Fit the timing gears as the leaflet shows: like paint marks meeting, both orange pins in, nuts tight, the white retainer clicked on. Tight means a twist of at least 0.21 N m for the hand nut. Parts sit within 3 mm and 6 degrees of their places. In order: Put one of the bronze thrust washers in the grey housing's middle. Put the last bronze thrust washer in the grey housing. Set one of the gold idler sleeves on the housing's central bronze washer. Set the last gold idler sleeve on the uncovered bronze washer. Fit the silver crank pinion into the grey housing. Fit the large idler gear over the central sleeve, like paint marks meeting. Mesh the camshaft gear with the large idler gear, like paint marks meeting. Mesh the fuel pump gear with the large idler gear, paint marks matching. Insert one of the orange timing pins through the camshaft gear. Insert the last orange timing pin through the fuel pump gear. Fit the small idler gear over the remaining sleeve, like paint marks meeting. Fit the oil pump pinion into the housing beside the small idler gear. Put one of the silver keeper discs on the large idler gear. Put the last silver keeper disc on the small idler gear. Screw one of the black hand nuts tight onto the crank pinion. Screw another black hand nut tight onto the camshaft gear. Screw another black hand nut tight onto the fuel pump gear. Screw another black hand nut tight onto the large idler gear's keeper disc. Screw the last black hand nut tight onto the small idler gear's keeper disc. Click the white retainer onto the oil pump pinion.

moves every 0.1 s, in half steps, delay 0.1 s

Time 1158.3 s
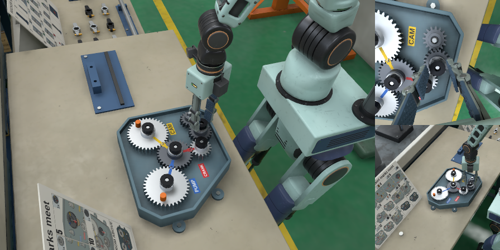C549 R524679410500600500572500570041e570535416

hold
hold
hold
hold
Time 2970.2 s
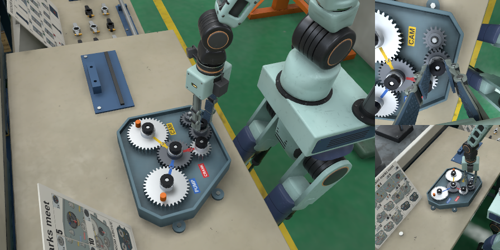C549 R524679410500600500572500570032e570535416

hold
hold
hold
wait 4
R500500500500500500515
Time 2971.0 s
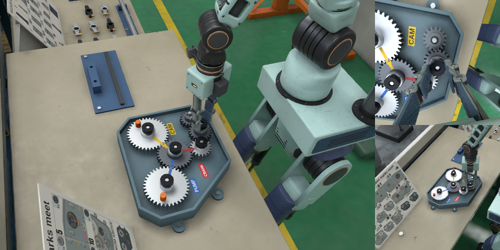C549 R524679410500600500572500570031e570535416

R500500500500500500509
hold
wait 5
R500500500500500500478
hold
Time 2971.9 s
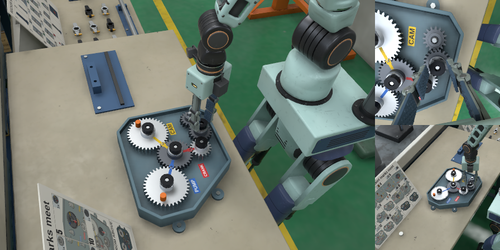C549 R524679410500600500572500570040e570535416

hold
hold
hold
hold
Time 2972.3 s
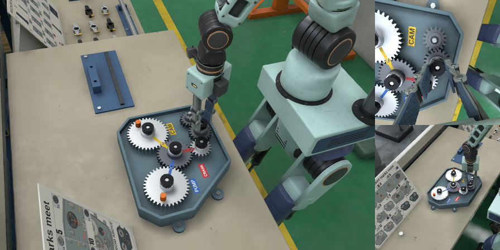C549 R524679410500600500572500570032e570535416

hold
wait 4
R500500500500500500514
R500500500500500500509
hold
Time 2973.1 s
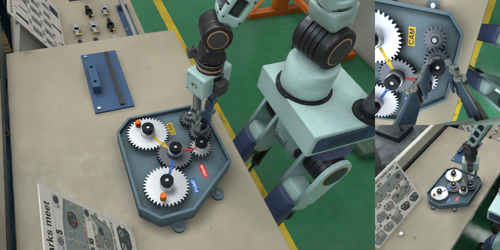C549 R524679410500600500572500570032e570535416

hold
hold
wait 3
R500500500500500500478
hold
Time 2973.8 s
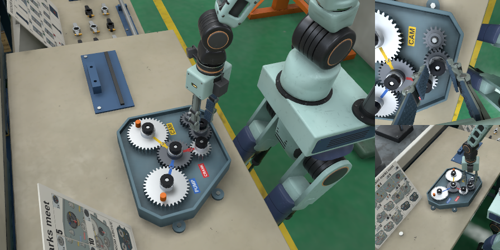C549 R524679410500600500572500570040e570535416

hold
hold
hold
hold
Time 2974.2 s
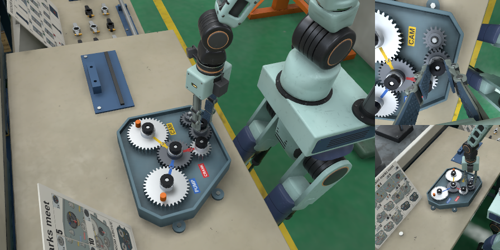C549 R524679410500600500572500570032e570535416

hold
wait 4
R500500500500500500515
R500500500500500500509
hold
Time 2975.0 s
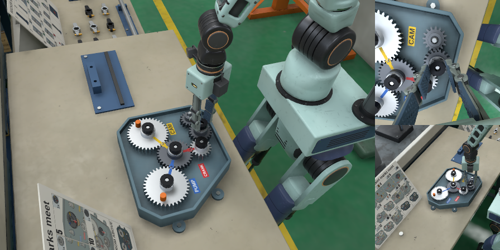C549 R524679410500600500572500570039e570535416

hold
hold
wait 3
R500500500500500500478
hold
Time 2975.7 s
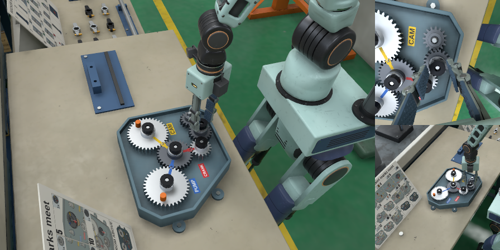C549 R524679410500600500572500570040e570535416

hold
hold
hold
hold
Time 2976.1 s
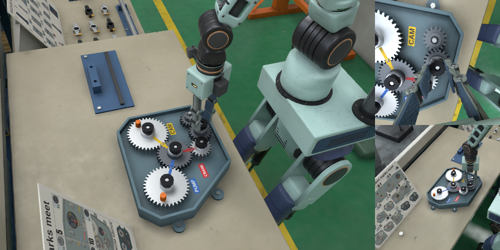C549 R524679410500600500572500570031e570535416

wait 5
R500500500500500500515
R500500500500500500509
hold
hold
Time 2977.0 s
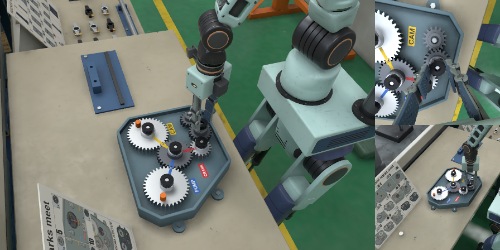C549 R524679410500600500572500570039e570535416

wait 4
R500500500500500500478
hold
hold
hold
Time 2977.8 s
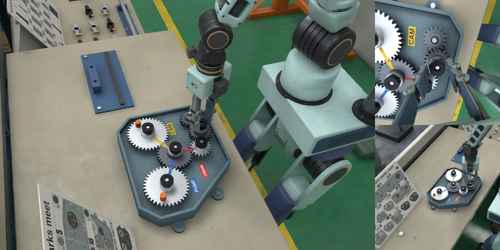C549 R524679410500600500572500570034e570535416

hold
hold
hold
hold
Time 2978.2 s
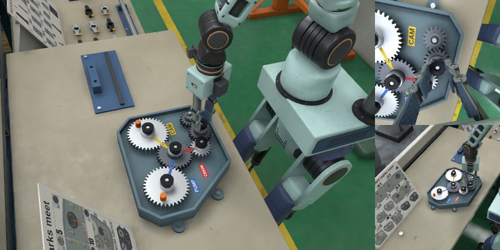C549 R524679410500600500572500570031e570535416

hold
hold
hold
R500500500500500500515
R500500500500500500509
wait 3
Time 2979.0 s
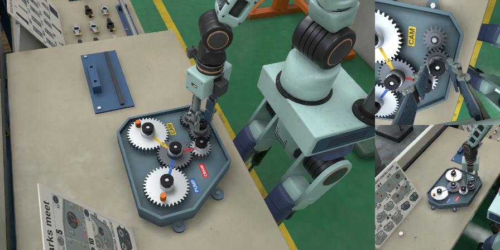C549 R524679410500600500572500570040e570535416

hold
hold
hold
R500500500500500500478
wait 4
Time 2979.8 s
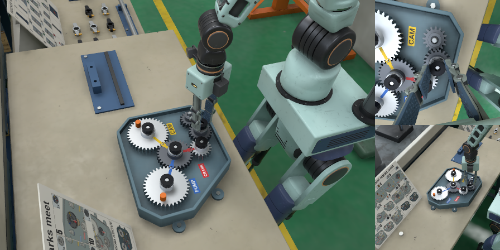C549 R524679410500600500572500570032e570535416

hold
hold
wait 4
R500500500500500500514
R500500500500500500509
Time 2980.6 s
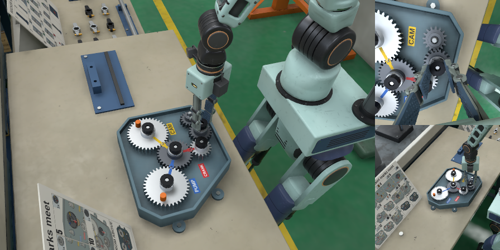C549 R524679410500600500572500570031e570535416

hold
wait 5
R500500500500500500478
hold
hold
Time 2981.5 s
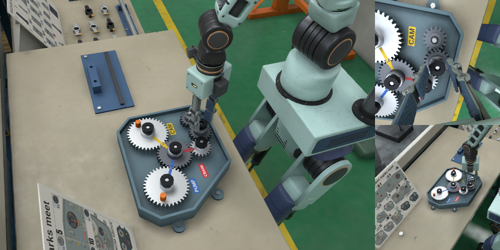C549 R524679410500600500572500570040e570535416

hold
hold
hold
hold
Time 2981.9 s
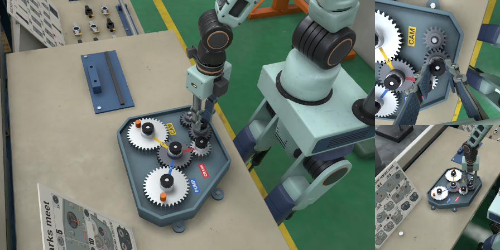C549 R524679410500600500572500570031e570535416

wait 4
R500500500500500500514
R500500500500500500509
hold
hold
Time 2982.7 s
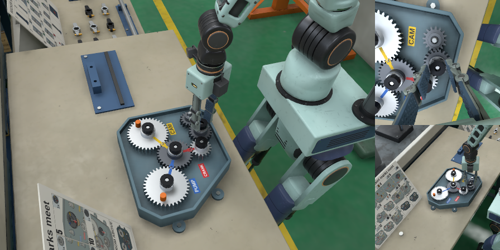C549 R524679410500600500572500570041e570535416

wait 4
R500500500500500500478
hold
hold
hold
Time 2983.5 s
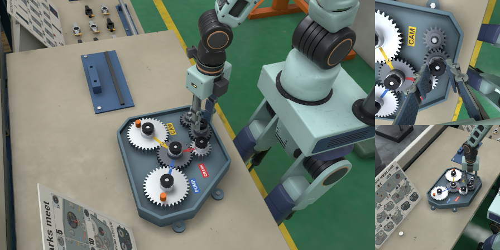C549 R524679410500600500572500570033e570535416

hold
hold
hold
hold
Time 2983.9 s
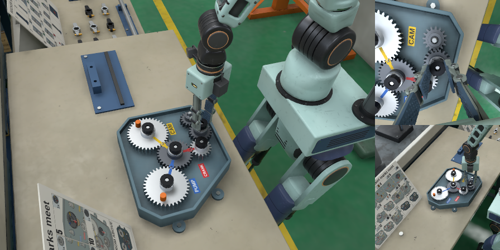C549 R524679410500600500572500570031e570535416

hold
hold
hold
R500500500500500500515
R500500500500500500509
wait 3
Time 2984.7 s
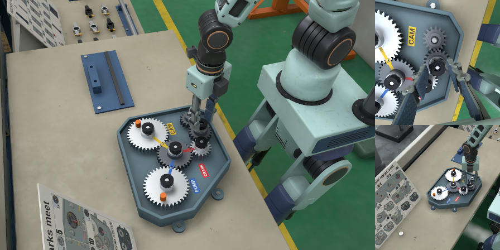C549 R524679410500600500572500570040e570535416

hold
hold
hold
R500500500500500500478
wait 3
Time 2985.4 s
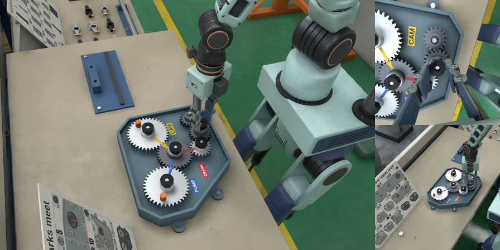C549 R524679410500600500572500570032e570535416

hold
hold
hold
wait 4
R500500500500500500515
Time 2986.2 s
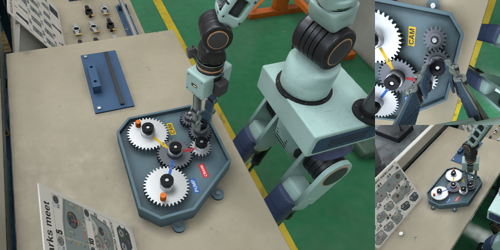C549 R524679410500600500572500570031e570535416

R500500500500500500509
hold
hold
hold
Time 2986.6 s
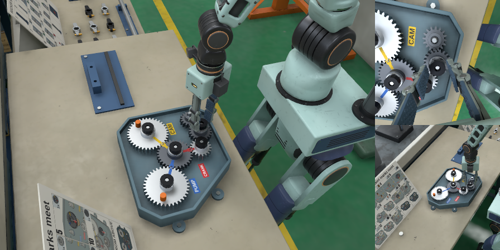C549 R524679410500600500572500570041e570535416

hold
hold
hold
R500500500500500500478
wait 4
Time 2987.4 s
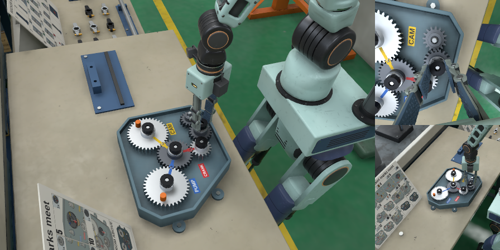C549 R524679410500600500572500570032e570535416

hold
hold
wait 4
R500500500500500500515
R500500500500500500509
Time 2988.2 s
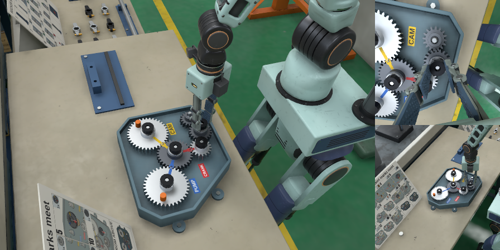C549 R524679410500600500572500570031e570535416

hold
hold
hold
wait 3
R500500500500500500478
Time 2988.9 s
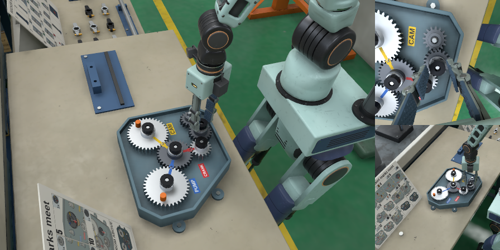C549 R524679410500600500572500570040e570535416

hold
hold
hold
hold
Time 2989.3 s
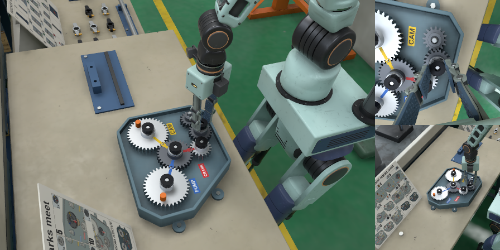C549 R524679410500600500572500570032e570535416

hold
hold
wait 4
R500500500500500500515
R500500500500500500509
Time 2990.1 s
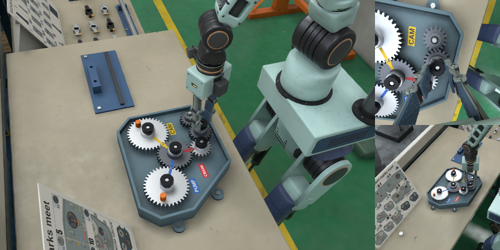C549 R524679410500600500572500570031e570535416

hold
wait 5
R500500500500500500478
hold
hold
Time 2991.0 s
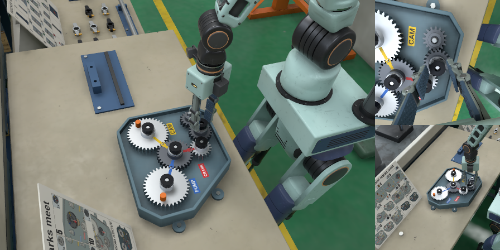C549 R524679410500600500572500570040e570535416

hold
hold
hold
hold
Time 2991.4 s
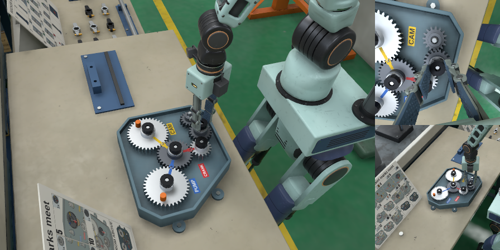C549 R524679410500600500572500570031e570535416

hold
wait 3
R500500500500500500514
R500500500500500500509
hold
